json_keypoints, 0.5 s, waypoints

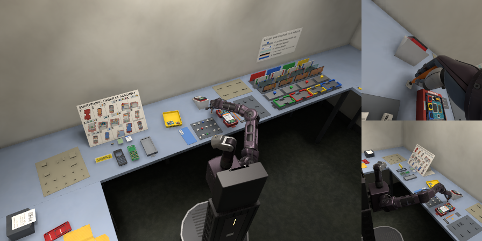R 670 -174 870, 13 -8 -99, 97 -17 14, 0, tips 14 34 104, 22 49 107, 5 45 106, -9 36 47, -18 35 43. Base. Camera -699 486 2276, 67 -20 -72, -28 -96 1
{"arm": {"points": [653.7, -164.6, 988.8, 659.9, -172.2, 868.8, 679.4, -175.6, 871.7], "thumb": [14.0, 34.5, 103.9], "index": [21.8, 48.5, 106.7], "middle": [5.4, 45.3, 105.7], "ring": [-8.8, 35.9, 47.2], "little": [-18.3, 34.8, 43.2]}, "base": [0.0, 0.0, 0.000]}

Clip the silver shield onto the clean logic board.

{"arm": {"points": [652.6, -165.4, 978.5, 658.8, -172.9, 858.5, 678.3, -176.3, 861.4], "thumb": [14.3, 42.5, 101.2], "index": [19.4, 41.0, 104.3], "middle": [5.3, 41.9, 104.3], "ring": [-8.5, 35.7, 47.3], "little": [-18.0, 34.8, 43.2]}, "base": [0.1, 0.2, 0.000]}
